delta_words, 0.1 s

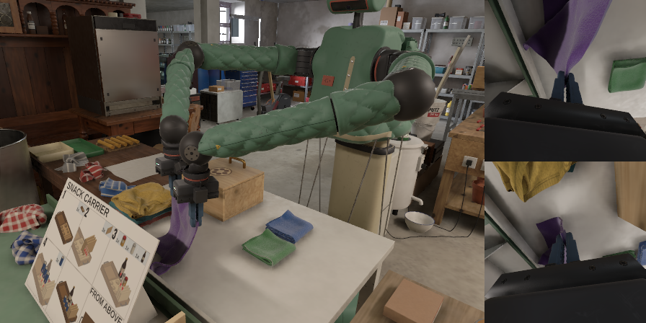R -207 461 950, -2 100 -2, 79 3 61, 6. L -117 460 770, -4 100 -1, 90 4 43, 6. Camera 616, 1 35 94, 100 -2 0

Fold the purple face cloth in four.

R up 34 near 20 tipaway 1 open 1 L right 10 up 34 near 16 ccw 4 tipright 1 open 1
